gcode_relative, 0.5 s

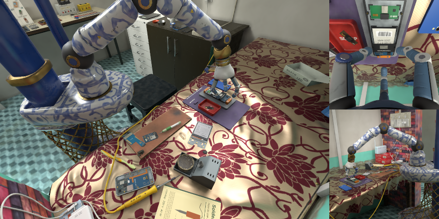R 686 -40 63, 21 -22 -95, 97 19 17, 63, tips 0 -39 147, 34 20 146, -34 20 146. Base. Camera 385 -590 541, 0 71 -71, 100 -6 -6

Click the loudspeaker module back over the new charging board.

G91 G1 X0.6 Y-0.1 Z-1.7 A0.0 B0.0 C0.0 S54.9
M100 (thumb) 0.0 4.8 -0.5
M100 (index) -5.7 -2.6 -0.4
M100 (middle) 5.7 -3.0 -0.4
